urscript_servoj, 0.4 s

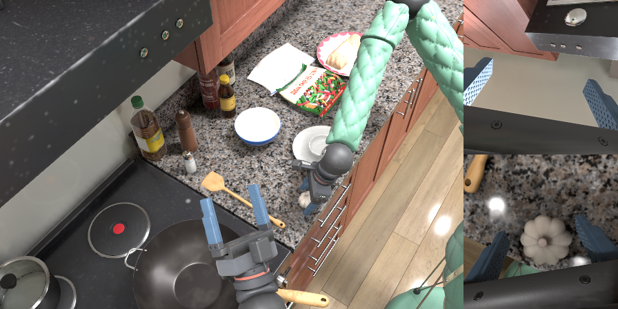R joints -47 145 54 133 -91 56 75, 605 -68 29, 34 10 -93, 30 -95 0, 80. L joints 61 32 0 116 -95 40 -40, 684 287 549, 43 -69 58, 43 72 54, 110. Torso joints 508. Camera 504 674 1212, 25 -57 -79, -95 -30 -8
servoj([-0.8158, 2.5248, 0.9496, 2.3166, -1.5854, 0.9703, 1.3160]) # right
rq_move(70) # right
servoj([1.0630, 0.5512, -0.0011, 2.0186, -1.6554, 0.6946, -0.6996]) # left
rq_move(0) # left
set_torso([0.508])

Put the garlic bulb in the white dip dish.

servoj([-0.8115, 2.5220, 0.9507, 2.3154, -1.5778, 0.9727, 1.3086]) # right
rq_move(130) # right
servoj([1.0629, 0.5512, -0.0010, 2.0189, -1.6560, 0.6945, -0.6987]) # left
